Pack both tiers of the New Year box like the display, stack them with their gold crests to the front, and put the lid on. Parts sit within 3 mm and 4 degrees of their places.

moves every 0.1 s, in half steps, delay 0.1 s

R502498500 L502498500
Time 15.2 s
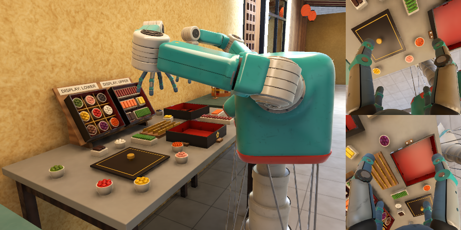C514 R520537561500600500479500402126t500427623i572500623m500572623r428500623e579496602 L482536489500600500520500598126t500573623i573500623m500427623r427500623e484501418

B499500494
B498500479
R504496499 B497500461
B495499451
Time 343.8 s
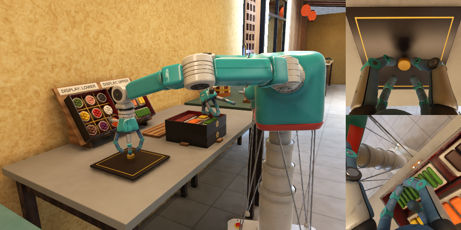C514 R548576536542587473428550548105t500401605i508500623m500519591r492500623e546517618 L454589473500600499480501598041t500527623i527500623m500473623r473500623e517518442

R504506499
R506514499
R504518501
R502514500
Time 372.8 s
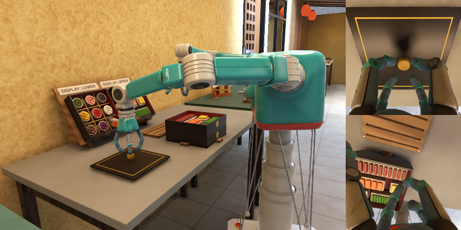C514 R513556568500600501589500546105t500401605i508500624m500519591r492500624e550513630 L454589473500600500480500598040t500527623i527500623m500473623r473500623e517517442

R563498384500462498500
R562502386500462498500
R559506390498462500500
R553526403498466500500
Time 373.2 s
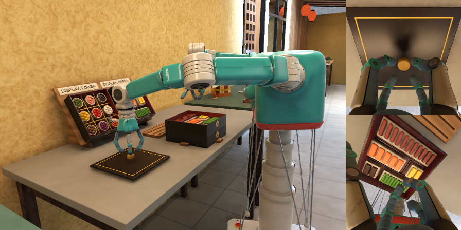C514 R527556543500600501571499571105t500401605i508500624m500519591r492500624e545512613 L454589473500600500480500598040t500527623i527500623m500473623r473500623e517517442

R543550419500472500500
R530568445500480500500
R517572469500488500500
R508556489
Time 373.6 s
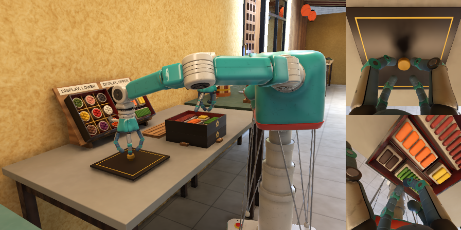C514 R535568527500600501556499583105t500401605i508500624m500519591r492500624e544518598 L454589473500600500480500598040t500527623i527500623m500473623r473500623e517517442

R503534496
R502514498
R502504500
hold
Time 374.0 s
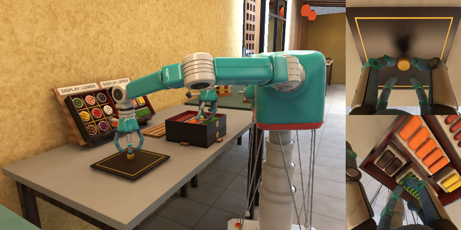C514 R536575526500600501555499584105t500401605i508500624m500519591r492500624e544523596 L454589473500600500480500598040t500527623i527500623m500473623r473500623e517517442

hold
R495502495498500502500
R489508492
R493516493498500500500
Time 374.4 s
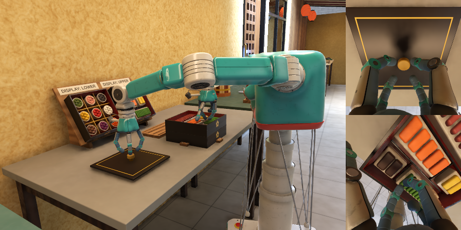C514 R534576525500600500555500583105t500401605i508500624m500519591r492500624e544523597 L454589473500600500480500598040t500527623i527500623m500473623r473500623e517517442

R499518496
R502514500e501502506
R503508505
R503502505
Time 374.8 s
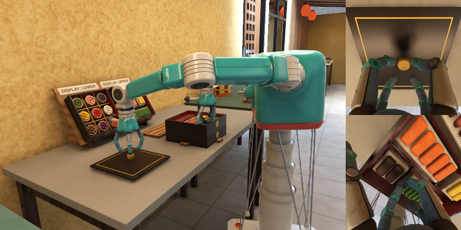C514 R534580525500600499555501583105t500401605i508500624m500519591r492500624e544525596 L454589473500600500480500598040t500527623i527500623m500473623r473500623e517517442

R505498505
R505496505
hold
R504498501
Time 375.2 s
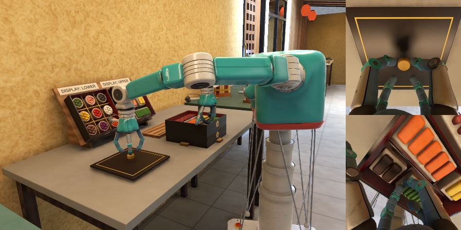C514 R534580526500600499555501583105t500401605i508500624m500519591r492500624e544525597 L454589473500600500480500598040t500527623i527500623m500473623r473500623e517517442

R502498500
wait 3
R504498501
R504498503
hold
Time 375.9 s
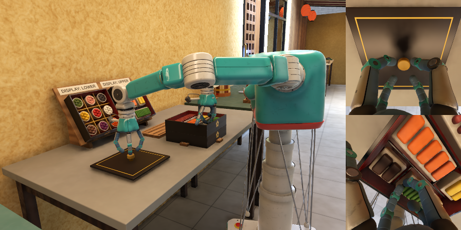C514 R535580526500600499555501583105t500401605i508500624m500519591r492500624e544525598 L454589473500600500480500598040t500527623i527500623m500473623r473500623e517517442

hold
hold
R502484500
R502470498
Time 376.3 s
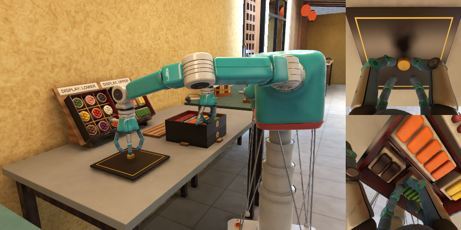C514 R535580526500600499555501583105t500401605i508500624m500519591r492500624e544525598 L454589473500600500480500598040t500527623i527500623m500473623r473500623e517517442

R502466498
R502468500
R502480500
hold
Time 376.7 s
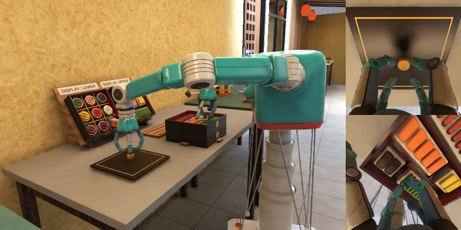C514 R535574526500600499555501583105t500401605i508500624m500519591r492500624e544522598 L454589473500600500480500598040t500527623i527500623m500473623r473500623e517517442

hold
hold
R498486500500502500500
R493476496500504500500
R483480494500506500500
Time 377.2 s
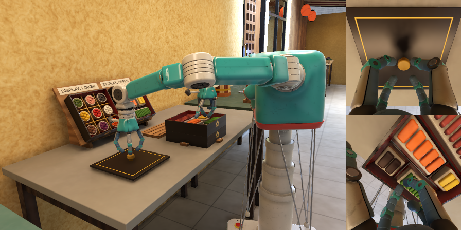C514 R534572526500600499556501583105t500401605i508500624m500519591r492500624e544521598 L454589473500600500480500598040t500527623i527500623m500473623r473500623e517517442

R473488492500508500500
R457494491502510500500
R444498486502508500500
R430498482500498500500
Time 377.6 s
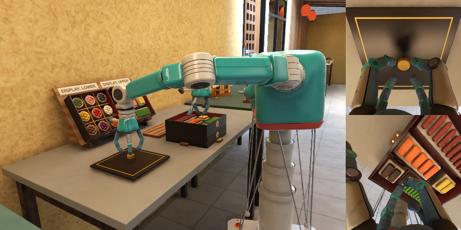C514 R526570525500600500561500579105t500401605i508500624m500519591r492500624e544520595 L454589473500600500480500598040t500527623i527500623m500473623r473500623e517517442

R426498483500488502500
R445504489500488502500
R471508494495492503500
R486512499481496514500
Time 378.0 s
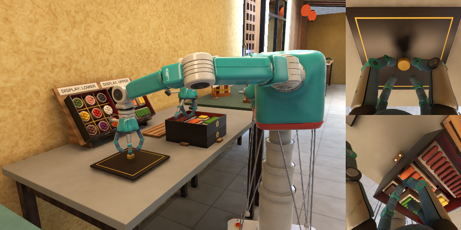C514 R512572521500600500556500583105t500401605i508500624m500519591r492500624e545520586 L454589473500600500480500598040t500527623i527500623m500473623r473500623e517517442

R495516503467498524500
R500516508457500530500
R505512507453500531500
R507508504462500525500e506536581
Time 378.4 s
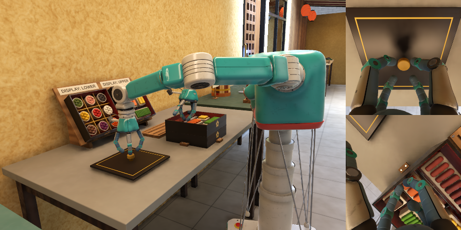C514 R511575522482595474552532579105t500401605i508500624m500519591r492500624e544526600 L454589473500600500480500598040t500527623i527500623m500473623r473500623e517517442

R506504501474500515500
R502502498488500508500
R502498500
hold
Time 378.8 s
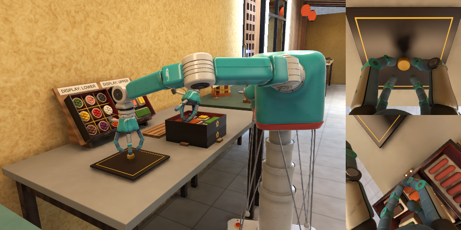C514 R511576522472587459548550572105t500401605i508500624m500519591r492500624e545532613 L454589473500600500480500598040t500527623i527500623m500473623r473500623e517517442

hold
R500504500
R498512502498498498500
R500516502
R500520502i501500500r499500500
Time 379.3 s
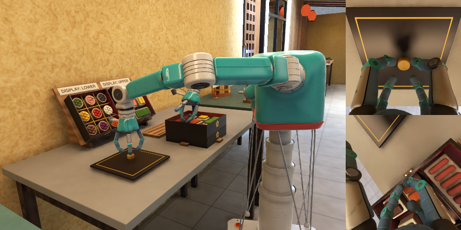C514 R511577522473587458547550572105t500401605i508500623m500519591r492500623e545532613 L454589473500600500480500598040t500527623i527500623m500473623r473500623e517517442

R500518500i502500500r498500500
R504504503
Ri503500501
R504500503i503500502r497500502
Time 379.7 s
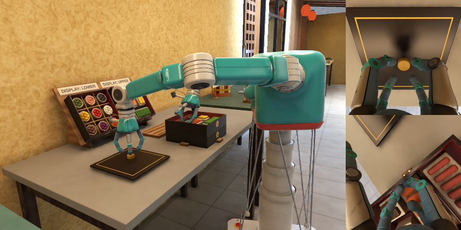C514 R511580522473587458548550572105t500401605i508500622m500519591r493500622e546534614 L454589473500600500480500598040t500527623i527500623m500473623r473500623e517517442

Ri504500502r496500503
Ri505500503r495500504
Ri505500503r494500504
Rr493500503
Ri503500502
hold
R502500500
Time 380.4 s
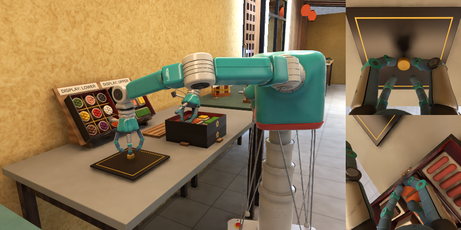C514 R511579523473587458548550572105t500401605i510500624m500519591r491500624e546534614 L454589473500600500480500598040t500527623i527500623m500473623r473500623e517517442

R502494500
R502486500502500498500
R502476498509500496500i497500497r505500497
R503474496516500491500i496500497r505500497
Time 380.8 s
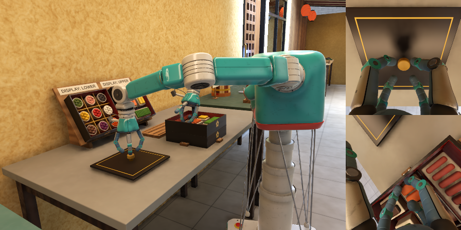C514 R511578523474588459548548573105t500401605i512500626m500519591r487500626e545533614 L454589473500600500480500598040t500527623i527500623m500473623r473500623e517517442

R501480496526500485500i497500498
R500488498521500486500
hold
hold
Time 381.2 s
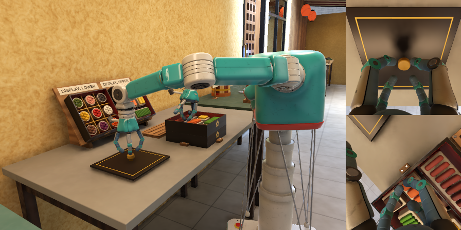C514 R511575523483595472552533579105t500401605i508500623m500519591r492500623e544527605 L454589473500600500480500598040t500527623i527500623m500473623r473500623e517517442

R500492498524500484500
R499488494545500470500
R502488490540500474500
R503492496524500484500
